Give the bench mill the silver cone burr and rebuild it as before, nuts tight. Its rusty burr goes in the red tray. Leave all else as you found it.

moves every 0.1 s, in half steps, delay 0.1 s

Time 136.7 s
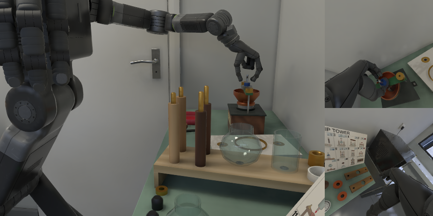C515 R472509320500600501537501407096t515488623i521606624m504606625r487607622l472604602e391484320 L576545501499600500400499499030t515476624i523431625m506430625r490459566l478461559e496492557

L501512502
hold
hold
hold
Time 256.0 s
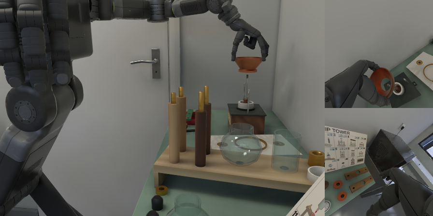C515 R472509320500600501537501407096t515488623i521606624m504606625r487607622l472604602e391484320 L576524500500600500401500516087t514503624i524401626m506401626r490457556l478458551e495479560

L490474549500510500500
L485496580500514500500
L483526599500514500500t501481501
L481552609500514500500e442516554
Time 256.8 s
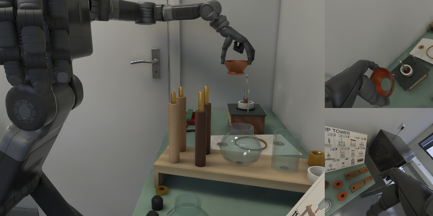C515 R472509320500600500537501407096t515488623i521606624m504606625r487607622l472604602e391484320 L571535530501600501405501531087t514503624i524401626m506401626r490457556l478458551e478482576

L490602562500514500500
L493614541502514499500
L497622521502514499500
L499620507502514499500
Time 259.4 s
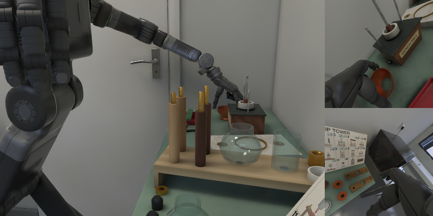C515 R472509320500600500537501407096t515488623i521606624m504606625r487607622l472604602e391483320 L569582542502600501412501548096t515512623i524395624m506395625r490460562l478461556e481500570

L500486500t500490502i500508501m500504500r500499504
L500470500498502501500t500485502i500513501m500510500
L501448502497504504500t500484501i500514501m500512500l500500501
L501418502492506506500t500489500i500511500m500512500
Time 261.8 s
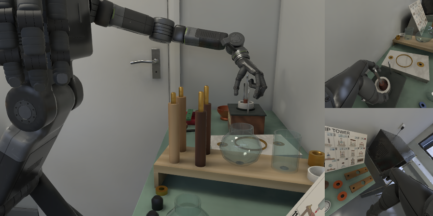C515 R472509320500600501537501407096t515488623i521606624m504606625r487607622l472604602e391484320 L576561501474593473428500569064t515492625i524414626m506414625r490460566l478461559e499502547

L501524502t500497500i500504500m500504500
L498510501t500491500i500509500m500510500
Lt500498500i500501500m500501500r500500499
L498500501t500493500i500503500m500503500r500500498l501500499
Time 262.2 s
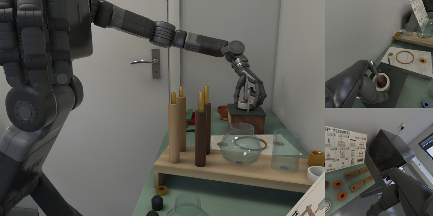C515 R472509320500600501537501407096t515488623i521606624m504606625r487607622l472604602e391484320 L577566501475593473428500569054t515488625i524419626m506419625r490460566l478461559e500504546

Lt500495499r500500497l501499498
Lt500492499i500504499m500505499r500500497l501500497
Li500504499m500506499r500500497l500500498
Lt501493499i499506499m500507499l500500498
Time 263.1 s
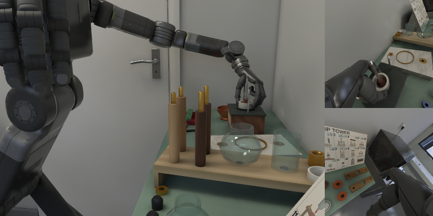C515 R472509320500600501537501407096t515488623i521606624m504606625r487607622l472604602e391484320 L577566501475593473428500569050t515485624i524420625m506420625r490459560l479460554e499504546

L498452501t501484497i499509499m500509498r500499498e500470520
L500432500t501482497i499509499m500509498r500499498l500499498
L500418500
L500410500t501481497r500499498
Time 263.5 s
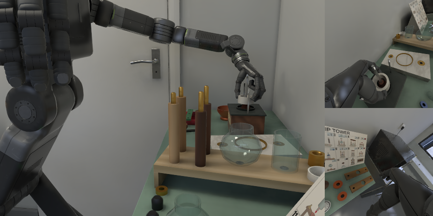C515 R472509320500600501537501407096t515488623i521606624m504606625r487607622l472604602e391483320 L576557502475593473428500569049t515485624i524421625m506421625r490457558l478458552e499498550

L500406500
L498408501
L498412501
L498428501
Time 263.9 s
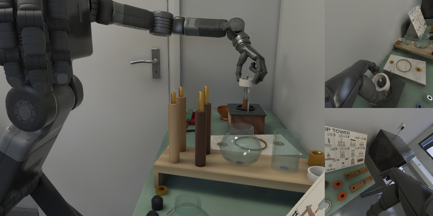C515 R472509320500600501537501407096t515488623i521606624m504606625r487607622l472604602e391483320 L576540501475593473428500569049t515485624i524421625m506421625r490457556l478458551e499491554

L500448500
L498472501
L499488503
Le501490502
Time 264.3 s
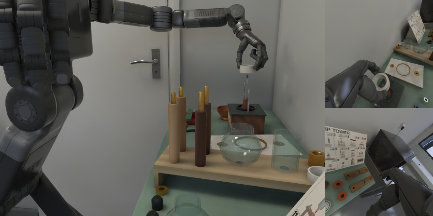C515 R472509320500600501537501407096t515488623i521606624m504606625r487607622l472604602e391483320 L576532501475593473428500569049t515485624i524421625m506421625r490457556l478458551e499488554

hold
hold
hold
L498484501
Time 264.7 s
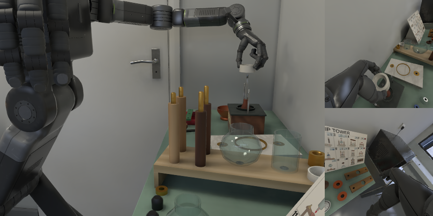C515 R472509320500600501537501407096t515488623i521606624m504606625r487607622l472604602e391484320 L576532502475593473428500569049t515485624i524421625m506421625r490457556l478458551e499487555

L495474498500498500500t503482497m500510498l500500499
L472476491500496500500
L445496482500494500500
L422532475500492500500
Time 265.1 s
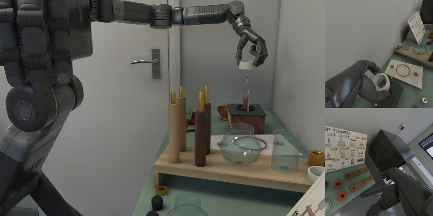C515 R473509320500600501537501407096t515488623i521606624m504606625r487607622l472604602e391484320 L574528500475593473427500568049t516485624i524421625m506421625r490457556l478458551e495486559

L413558470
L410576470500494500500
L412580469499494498500
L412580469500494500500e462514531
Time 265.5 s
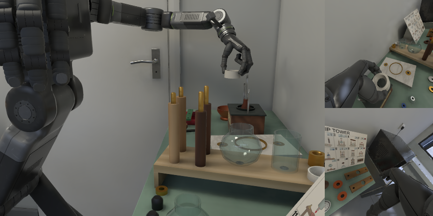C515 R472509320500600501537501407096t515488623i521606624m504606625r487607622l472604602e391484320 L558540495477593472423500564049t516485624i524421625m506421625r490457556l478458551e486490569

L412580469500494500500t500481497e465508528
L412578469
L410580470500494500500
L413580470500494500500
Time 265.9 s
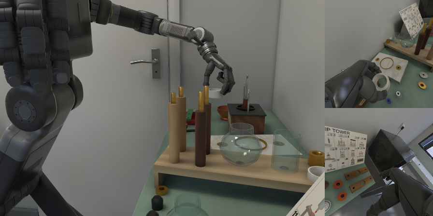C515 R472509320500600501537501407096t515488623i521606624m504606625r487607622l472604602e391483320 L541555489478593472421500562049t515485624i524421625m506421625r490457556l478458551e480492573

L410582470500494500500
L413580470500496500500
L412580469500494500500
L417578469500494500500
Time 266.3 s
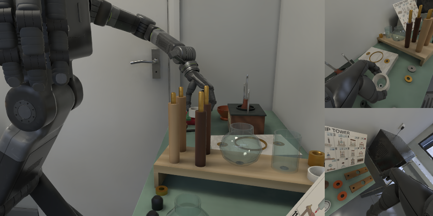C515 R472509320500600501537501407096t515488623i521606624m504606625r487607622l472604602e391483320 L524571483479593471419500559049t515485624i524421625m506421625r490457556l478458551e477498574

L425572472502494499500
L448564483
L474554492
L496538500500498500500
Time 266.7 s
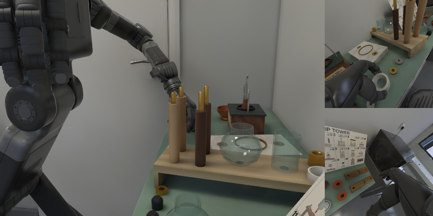C515 R472509320500600501537501407096t515488623i521606624m504606625r487607622l472604602e391483320 L511585478480594471417500556049t515485624i524421625m506421625r490457556l478458551e473509572

L500524500
L504510503
hold
hold
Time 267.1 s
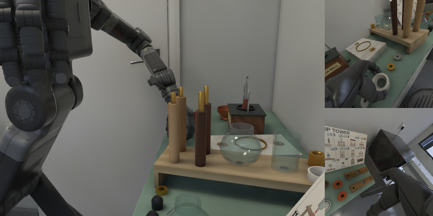C515 R472509320500600501537501407096t515488623i521606624m504606625r487607622l472604602e391483320 L511589478481594471417500555049t515485624i524421625m506421625r490457556l478458551e473511571

hold
Lt501491499i499504500m500505499
Lt499500500i500501500m500501500
Lt500501500i500499500m500499500
Lt500501500i500498500m500498500
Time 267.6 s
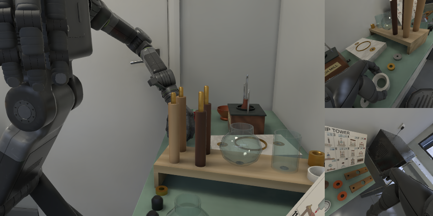C515 R472509320500600501537501407096t515488623i521606624m504606625r487607622l472604602e391483320 L511589478481594471417500555051t515487624i524421626m506420626r490457556l478458551e473511571

Lt501501500i500497500m500497500
Lt500502500i500497500m500497500
L500498500t500507500i500495500m500495500r500502503l500501503
Lt500505500r500501503
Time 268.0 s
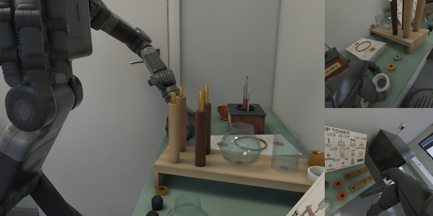C515 R472509320500600501537501407096t515488623i521606624m504606625r487607622l472604602e391483320 L511589478481594471417500555058t515489624i524417626m506416626r490457557l478459551e473511571

L503498501r500502507l501502506
L501496502l501501503
Lr500500504
L500488500t500494500i500505500m500506500r500501504l500501504
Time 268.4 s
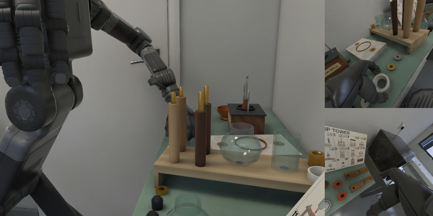C515 R472509320500600501537501407096t515488623i521606624m504606625r487607622l472604602e391483320 L511588478481594471417500555064t515493624i524414626m506414626r490459563l479460556e473510572

L500478500t500488500i500511500m500512500
L505454502t500488500i500512500m500512500
L512428506500504500500t500489500i500512500m500513500
L532412511t500490500i500506500m500497500
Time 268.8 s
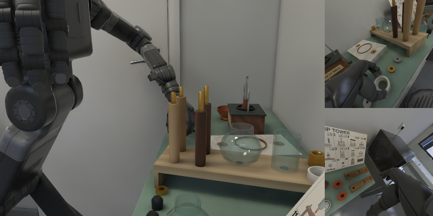C515 R472509320500600501537501407096t515488623i521606624m504606625r487607622l472604602e391483320 L512581478481594471417500556039t515481624i524427626m506427626r490460566l478461560e473506573

L559414523498506501500t500498500i500506500
L585422530498506501500t500497500e527434505
L599424535498506501500t500499499m500506499
L600424534500506500500t501489497i499505498m500512497r500499498l501499498
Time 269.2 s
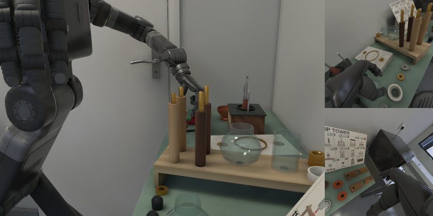C515 R472509320500600501537501407096t515488623i521606624m504606625r487607622l472604602e391484320 L526565483480594471419501559034t515476624i524432626m506422626r490460566l478461560e477494575

L597426536499506503500t500498500i500501500m500505500r499500500l501500500
L596426534498508501500i500499500m500504501
L597424536498508501500t500499500i500501500m500501500r499500500
L598424533t501485496i499508498m499508497r500500497l500499498
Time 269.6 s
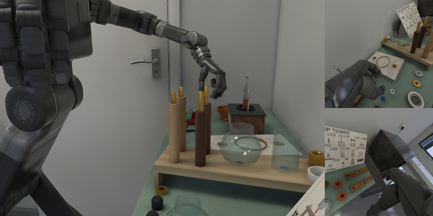C515 R472509320500600500537501407096t515488623i521606624m504606625r487607622l472604602e391484320 L544551490478593471422500563026t515473624i524433625m506431625r490460566l479461560e482490572

L596426534498506501500t500499500i500501500m500501500r501500500l500499500
L599426535498506501500t499505501i500497501m500500501
L597426536500506500500r500500502l500500501
L596434534500506500500
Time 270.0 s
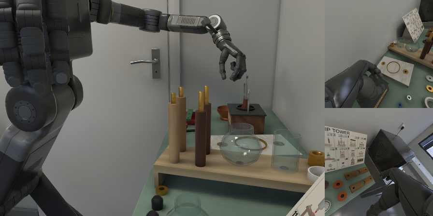C515 R472509320500600500537501407096t515488623i521606624m504606625r487607622l472604602e391484320 L562537496476593471425501566024t515472624i523434625m506433625r490460566l479460559e490489565

L594450535500506500500e559482434
L575490527501506502500
L541540516500504500500
L512580506
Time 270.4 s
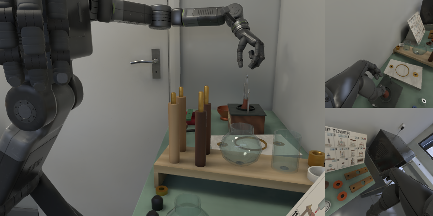C515 R472509320500600501537501407096t515488623i521606624m504606625r487607622l472604602e391483320 L576534501474593472427500569026t515474624i523433626m506433625r490460566l478461559e499488554

L500592504
L499588503
L499588503
L498582501
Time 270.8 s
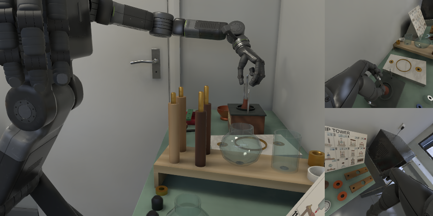C515 R472509320500600501537501407096t515488623i521606624m504606625r487607622l472604602e391483320 L576551501474593472427501569026t515474624i523433626m506433625r490460566l478461559e499496551

L498576501e506530480
L498558501
L498540501
L498522501t500495500i500506500m500505500
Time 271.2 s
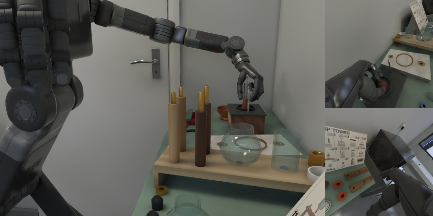C515 R472509320500600501537501407096t515488623i521606624m504606625r487607622l472604602e391483320 L576563501474593472427500569026t515474624i523433626m506433625r490460566l478461559e500501548

Lt500490500i500510500m500511500
L501502502t501496499i500503499m500502499r500500499
Lt501487497i499506498m500505498r500500498l501500498
Lt502479492i498509496m499509495r500500497
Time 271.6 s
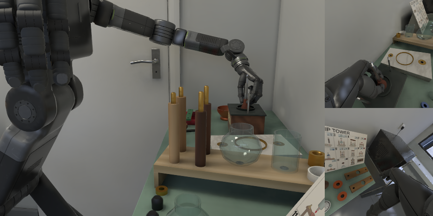C515 R472509320500600501537501407096t515488623i521606624m504606625r487607622l472604602e391483320 L576565501474593472427501569014t515467624i523440625m506438624r490460565l479461559e500502547

Lt503473489i498513495m499512495r500500497l501500497
Lm499512494r500500497
Lm500513494r500500497l500500498
Li498512496r500500497l500500498
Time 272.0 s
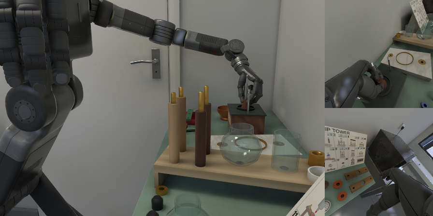C515 R472509320500600501537501407096t515488623i521606624m504606625r487607622l472604602e391483320 L576565501475593472427501569010t515465623i523441624m506438624r490460562l479460556e500502547

Lr500500497l500500498
Lr500499497l500499498
hold
L498496501i498512495r500499498l500499498
L500490500
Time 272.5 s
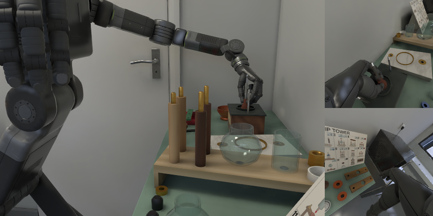C515 R472509320500600501537501407096t515488623i521606624m504606625r487607622l472604602e391483320 L576564501475593472427501569010t515465623i523441625m506439624r490460558l478459553e500502547

L500484500
L500474500r500499499l500499499
L500464500
L500458500
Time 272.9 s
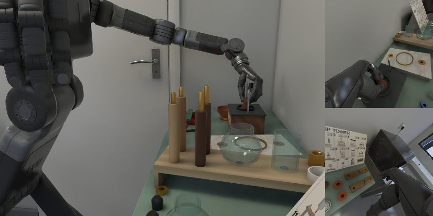C515 R473509320500600501537501407096t515488623i521606624m504606625r487607622l472604602e391483320 L576562501474593472427500569010t514465623i523441625m507439624r490459557l478459552e499501549

L501456502t506475489r499499499l500500499
L501456502
L501456502
L500458500
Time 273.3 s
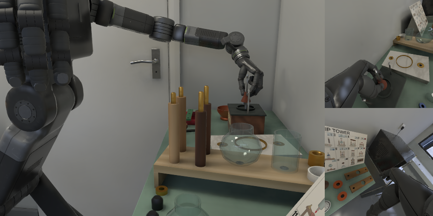C515 R472509320500600501537501407096t515488623i521606624m504606625r487607622l472604602e391483320 L576556501475593472427501569010t514465623i523441625m507440624r490458556l478458551e499498551

L500458500
L500460500
L500462500
L501468502
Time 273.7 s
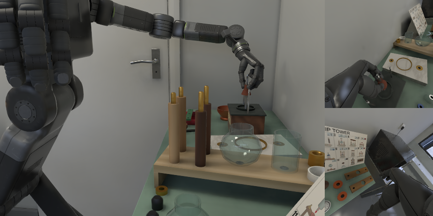C515 R472509320500600500537501407096t515488623i521606624m504606625r487607622l472604602e391483320 L576549501475593472427501569010t515465623i523441625m507440624r490458556l478458551e499495552

L498478501
L500486500
hold
hold
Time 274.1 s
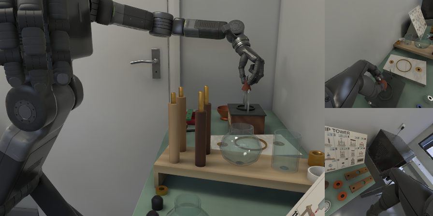C515 R472509320500600501537501407096t515488623i521606624m504606625r487607622l472604602e391483320 L576546501475593472427501569010t515465623i523441625m507440624r490458556l478458551e499494553

L498498501505500496500t504481492i499509496m499509496r500499500
L497498499510500489500t501493498i500503499m500503499
L495500498517500481500t500501500i500499500m500499500r500501500e486482527
L494500496523500474500t500501500i499498500m500498500r500501500
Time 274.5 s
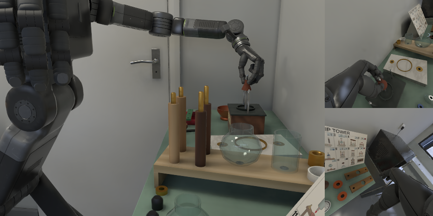C515 R472509320500600501537501407096t515488623i521606624m504606625r487607622l472604602e391483320 L576546501479595476427501569010t515466623i524441625m506440624r490457556l478458551e497493555

L492500497524500471500t500501500i499498500m500497500
L494502496524500471500t500502500i500498500m500497500
L495504498519498475500t500502500i500497500
L495502498515498480500t501499501i501501501m500500502r500501510l501503509
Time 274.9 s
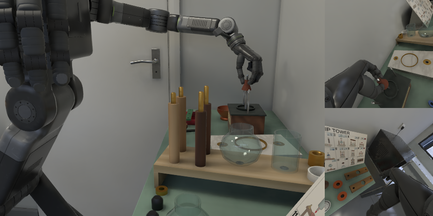C515 R472509320500600501537501407096t515488623i521606624m504606625r487607622l472604602e391483320 L576547501497600491428504569016t514468624i523439625m506437624r490458556l478458551e494489560

L497502499508500489500t501497501i501503501m500502502
Lm500503501r500501508
Lt500501500i500505500m500506500
Lt500494499i499504499m500503499
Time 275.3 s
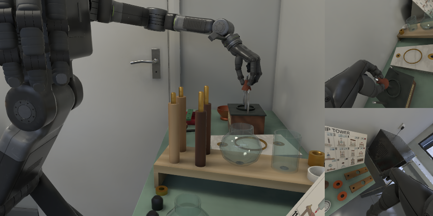C515 R472509320500600501537501407096t515488623i521606624m504606625r487607622l472604602e391483320 L576547501504600496428505569013t515468625i524440626m506439626r490460566l479461559e493488561

Lt502483494i498508497m499507497r500500498l500499498
Lt503471489i497512495m499510494r500500497l501500497
Lt504471488i498512495m499512494l501499497
L498496501t503472488i498514495m500513494r500500497l501499497
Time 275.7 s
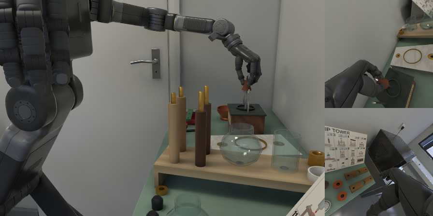C515 R472509320500600501537501407096t515488623i521606624m504606625r487607622l472604602e391483320 L576547501503600496428505569009t515465624i523442625m506440625r490460564l479461557e493488561

L498494501i498514494m500514493r500500497
L500488500l500500498
L500478500t503476490i497512495m499513493r500500497l500500498
L500468500t504477491i497510496l500500498
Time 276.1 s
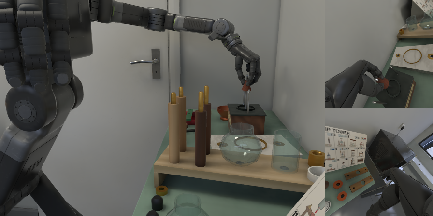C515 R472509320500600501537501407096t515488623i521606624m504606625r487607622l472604602e391483320 L576547501503600496428505569008t514465624i525443625m507440626r490460561l479460555e493488562

L500460500t504479492m498512494r500499497l500499498
L498456501t504480493i497509497m498511495l500499498
L498456501m499510496r500499498
L500458500t504481493m500509496r500499498l500499499
